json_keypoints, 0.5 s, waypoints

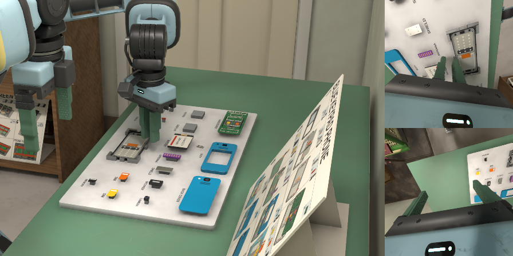R 388 -191 1018, 0 0 -100, 0 100 0, 110. L 447 142 854, 0 0 -100, -88 48 0, 16. Base. Camera 832 -1027 1468, -22 87 -44, 97 25 1
{"right": {"points": [387.5, -191.1, 1138.4, 387.5, -256.1, 1018.4, 387.5, -126.1, 1018.4]}, "left": {"points": [446.8, 142.4, 974.0, 431.1, 151.1, 854.0, 463.0, 133.5, 854.1]}, "base": [0.0, 0.0, 0.000]}

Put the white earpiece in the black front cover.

{"right": {"points": [387.5, -191.2, 1138.5, 387.5, -256.2, 1018.4, 387.5, -126.2, 1018.5]}, "left": {"points": [492.2, 165.1, 974.1, 485.5, 181.8, 854.1, 500.3, 148.6, 854.1]}}
